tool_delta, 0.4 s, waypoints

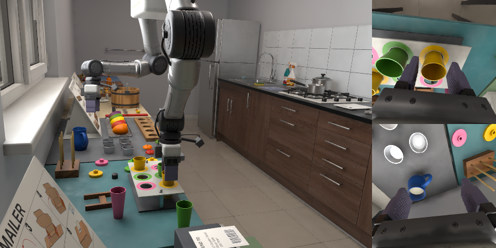R -391 278 1326, 3 99 -15, 12 -15 -98, 94. L -37 389 924, 0 100 0, 21 0 -98, 54. Base. Camera 1262, 1 24 97, 100 -4 0

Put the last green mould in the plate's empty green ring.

R500501500 L501550439499501500506 B500500500
